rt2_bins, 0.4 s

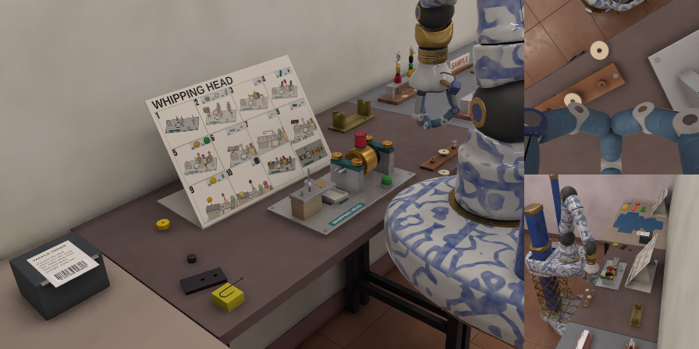R 313 -211 102, 0 0 -100, 87 49 0, 1, tips 0 -10 133, 8 4 134, -7 4 134. Base. Camera -265 811 581, 67 -59 -45, -69 -71 -9

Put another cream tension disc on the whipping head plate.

0 125 102 103 128 128 100 190 128 118 128 136 133 128 120 133 128 128 128 128
